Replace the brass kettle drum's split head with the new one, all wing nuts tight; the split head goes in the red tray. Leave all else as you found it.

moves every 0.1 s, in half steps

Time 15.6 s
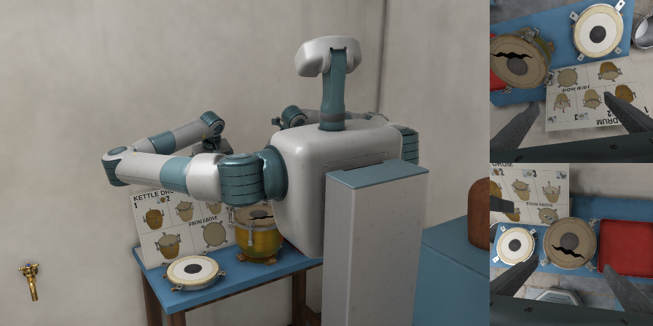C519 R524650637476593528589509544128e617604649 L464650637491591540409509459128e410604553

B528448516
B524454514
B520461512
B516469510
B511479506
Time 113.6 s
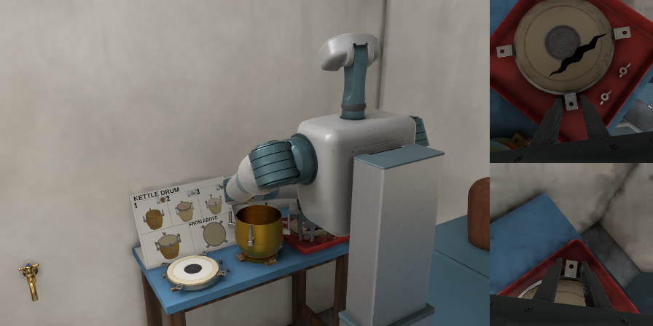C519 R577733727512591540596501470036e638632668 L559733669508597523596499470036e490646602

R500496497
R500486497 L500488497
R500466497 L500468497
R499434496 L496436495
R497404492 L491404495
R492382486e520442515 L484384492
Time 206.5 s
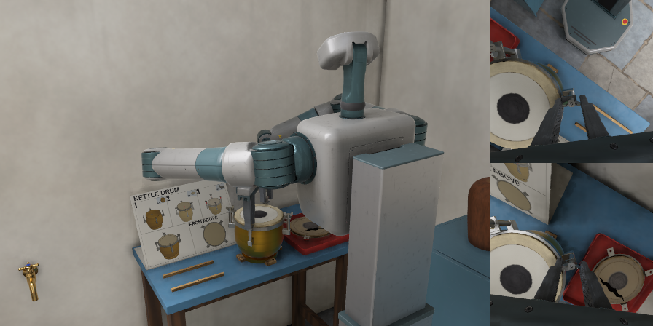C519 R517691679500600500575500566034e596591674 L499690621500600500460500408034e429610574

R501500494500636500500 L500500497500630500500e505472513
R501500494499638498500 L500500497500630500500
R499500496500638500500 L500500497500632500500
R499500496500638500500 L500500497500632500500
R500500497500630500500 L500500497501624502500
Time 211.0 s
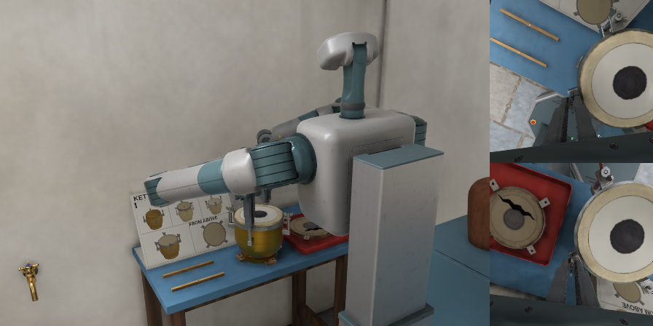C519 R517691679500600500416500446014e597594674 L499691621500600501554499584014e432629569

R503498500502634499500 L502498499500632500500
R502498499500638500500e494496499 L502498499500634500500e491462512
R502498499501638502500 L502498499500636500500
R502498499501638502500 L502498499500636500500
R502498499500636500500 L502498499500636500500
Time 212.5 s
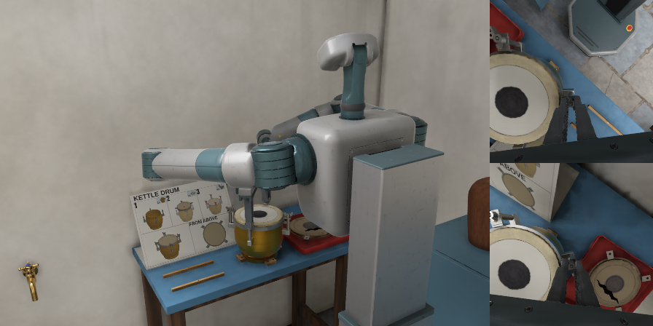C519 R517691679500600500566500575013e596592674 L498691621500600500475500403013e429611574

R500498500500568500500 L503498498500568500500
R500498500500558500500 L503498498500558500500
R500498500502538499500 L503498498500538500500
R500498500502522499500 L503498498500522500500
hold
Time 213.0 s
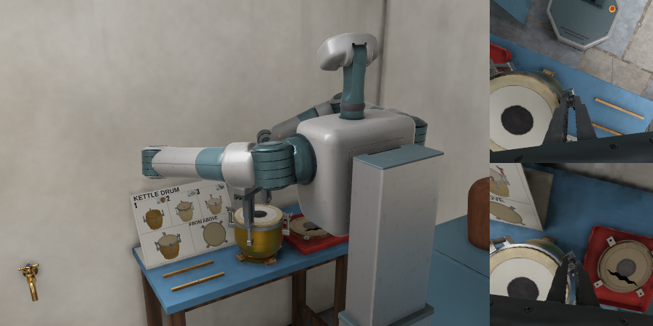C519 R517691679500600499585500553013e596590674 L498691621500600500448500415013e429609575

hold
hold
R502498499500500500500 L502498499500500500500
hold
hold
hold
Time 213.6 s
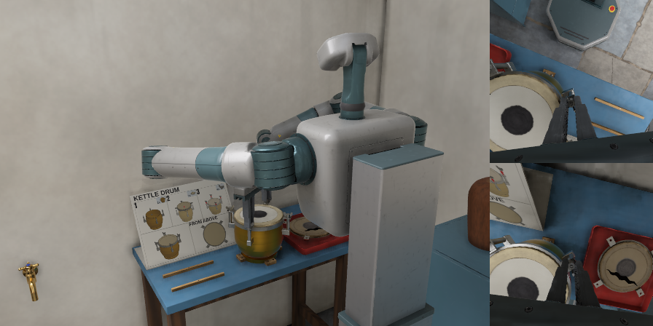C519 R517691679500600499585500553013e596590674 L498691621500600500448500415013e429609575

R502498499500502500533 L502498499500502500533
hold
hold
hold
hold
R500482497501504502500 L503484498500504500500
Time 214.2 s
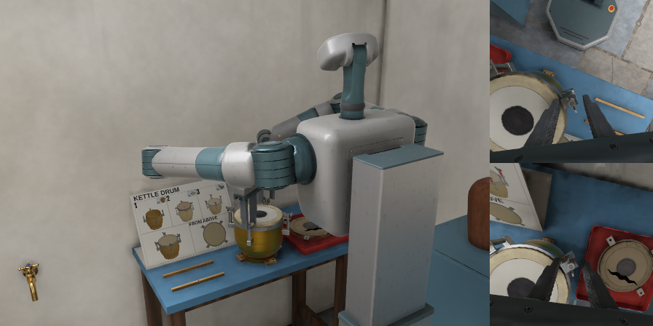C519 R517691679500600499585500552046e596590674 L498691621500600499447500415046e429609575

R500462500 L503464498
R512432499505504503500 L496436498504504502500
R528414496508502504500 L480416498507502502500
R559416492515500509500 L450416501513500507500
R587434488520500512500 L420432504521500511500
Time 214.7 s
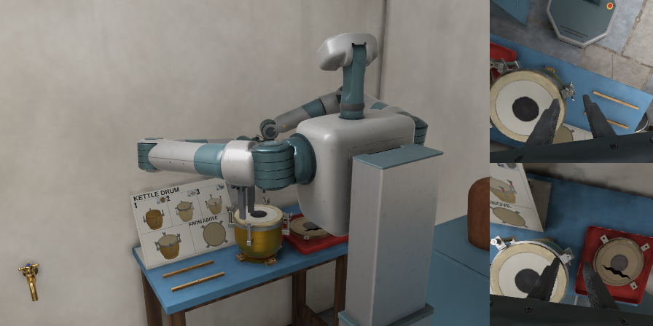C519 R521678679497600504586500551046e603581675 L495678622499600503445502416046e426601572

R609452486525500516500 L398448506527500515500
R616462486526500517500 L387458508530500515500
R617464484525500516500e635470491 L382462508530500515500
R614466484525500516500 L385464509530500515500
R597470485523500513500 L404468507525500513500e466486415
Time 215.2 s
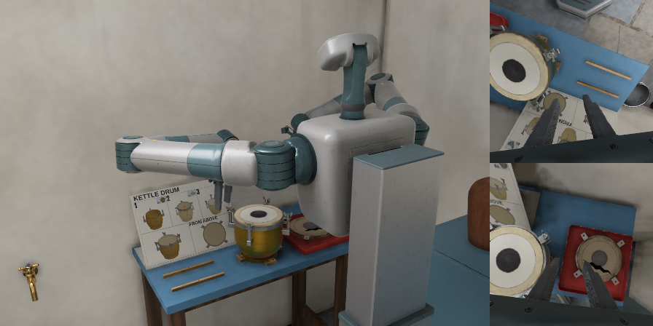C519 R545669676485596524586501551046e633573674 L471669624489596524445514418046e415595552

R577478488517500509500 L424474504521500511500e477486434
R547486491511500504500e545504490 L454484503e486492460
R523494497504500502500e523500494
Re504496499
hold
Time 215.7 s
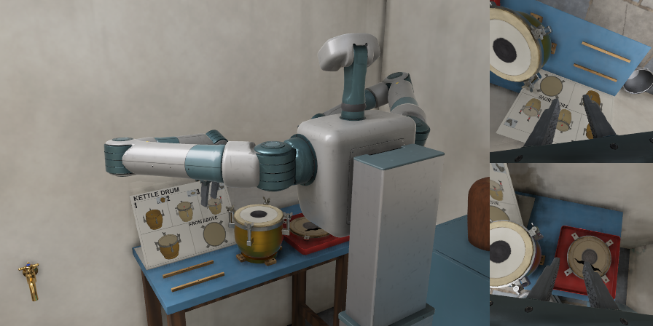C519 R555666675480593531586501551046e645572671 L461666625484593533444519420046e412594543

hold
hold
hold
hold
hold
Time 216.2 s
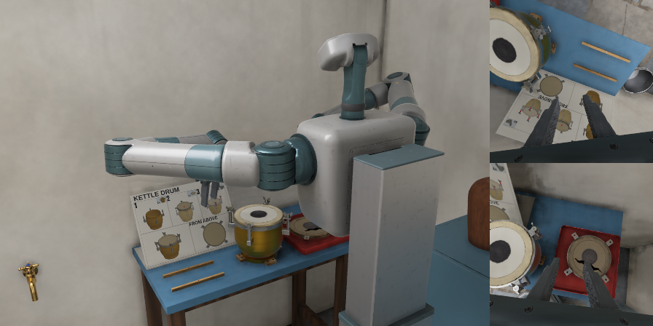C519 R555666675481593531586501551046e645572671 L461666625484593533444519420046e412594543

hold
hold
hold
hold
hold
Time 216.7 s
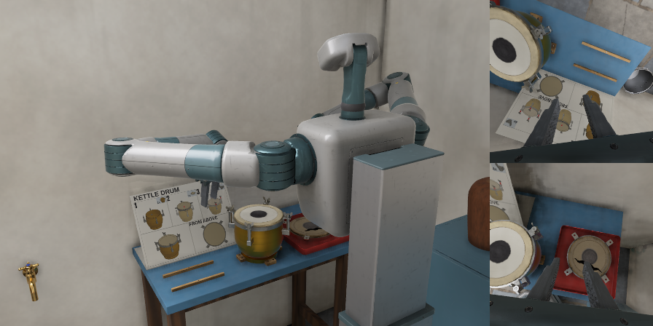C519 R555666675481593531586501551046e645572671 L461666625484593533444519420046e412594543

done
